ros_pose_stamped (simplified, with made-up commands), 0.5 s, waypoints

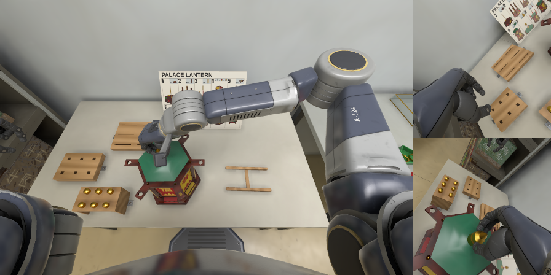R 343 151 289, 0 0 -100, 28 96 0, 22, tips 15 27 125, 23 65 125, 6 63 126, -10 40 66, -21 39 60. L 344 562 333, 0 1 -100, -96 26 0, 11, tips 15 -28 125, 15 -66 126, 6 -43 74, -10 -40 66, -21 -39 60. Base. Head 0 57. Camera 103 3 748, 54 0 -84, 0 -100 0
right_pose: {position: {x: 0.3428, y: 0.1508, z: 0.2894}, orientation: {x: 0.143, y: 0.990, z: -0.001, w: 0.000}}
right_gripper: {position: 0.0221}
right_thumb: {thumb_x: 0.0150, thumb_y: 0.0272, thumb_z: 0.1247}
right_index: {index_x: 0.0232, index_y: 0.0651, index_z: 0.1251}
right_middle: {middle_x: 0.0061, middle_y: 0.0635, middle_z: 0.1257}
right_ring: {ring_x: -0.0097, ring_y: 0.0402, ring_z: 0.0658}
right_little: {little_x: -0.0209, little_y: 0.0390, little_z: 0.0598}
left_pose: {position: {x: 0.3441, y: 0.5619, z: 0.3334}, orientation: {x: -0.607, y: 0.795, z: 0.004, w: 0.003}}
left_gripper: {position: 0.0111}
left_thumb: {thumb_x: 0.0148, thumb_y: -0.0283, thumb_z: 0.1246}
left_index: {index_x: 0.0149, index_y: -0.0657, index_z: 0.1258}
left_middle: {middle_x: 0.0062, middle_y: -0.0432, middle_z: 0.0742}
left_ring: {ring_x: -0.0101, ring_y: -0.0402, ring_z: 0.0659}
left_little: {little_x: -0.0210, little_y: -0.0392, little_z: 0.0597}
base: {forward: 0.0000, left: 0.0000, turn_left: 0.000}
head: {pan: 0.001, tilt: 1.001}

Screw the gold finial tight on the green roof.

right_pose: {position: {x: 0.3425, y: 0.1511, z: 0.2893}, orientation: {x: 0.323, y: 0.946, z: -0.003, w: -0.002}}
right_gripper: {position: 0.0035}
right_thumb: {thumb_x: 0.0181, thumb_y: 0.0578, thumb_z: 0.1128}
right_index: {index_x: 0.0218, index_y: 0.0509, index_z: 0.1207}
right_middle: {middle_x: 0.0054, middle_y: 0.0504, middle_z: 0.1187}
right_ring: {ring_x: -0.0096, ring_y: 0.0402, ring_z: 0.0605}
right_little: {little_x: -0.0201, little_y: 0.0401, little_z: 0.0545}
left_pose: {position: {x: 0.3442, y: 0.5622, z: 0.3333}, orientation: {x: -0.607, y: 0.795, z: 0.001, w: 0.000}}
left_gripper: {position: 0.0106}
left_thumb: {thumb_x: 0.0148, thumb_y: -0.0278, thumb_z: 0.1246}
left_index: {index_x: 0.0148, index_y: -0.0658, index_z: 0.1257}
left_middle: {middle_x: 0.0057, middle_y: -0.0435, middle_z: 0.0730}
left_ring: {ring_x: -0.0102, ring_y: -0.0401, ring_z: 0.0657}
left_little: {little_x: -0.0212, little_y: -0.0392, little_z: 0.0593}
base: {forward: -0.0002, left: 0.0004, turn_left: 0.000}
head: {pan: 0.003, tilt: 0.998}
